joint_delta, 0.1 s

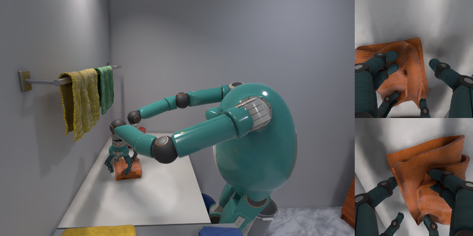R joints 91 11 -85 40 91 -61 -151, 601 58 819, 17 17 -97, -93 -29 -21, 50, tips 0 -35 146, 12 32 146, -12 33 147. L joints 66 37 -49 69 -114 85 54, 573 174 821, 6 -10 -99, 96 29 3, 50, tips 0 34 146, 12 -33 147, -12 -33 147. Torso joints 478. Base. Camera 170 946 1356, 16 -94 -29, -98 -19 6

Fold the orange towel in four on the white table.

R498497500495488522501501t500500500i500500500m500501500 L502503497504485486502501t500501500i500499500m500499500 B500500500
